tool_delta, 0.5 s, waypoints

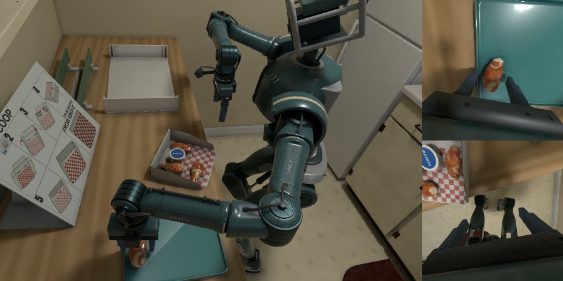R 100 606 822, 1 100 1, -15 -1 99, 110. L -107 704 333, 1 100 -1, 100 -1 5, 61. Base. Camera 737, 8 68 73, 99 -12 0

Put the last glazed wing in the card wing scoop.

R499500500 L500500508500500500494 B500500500
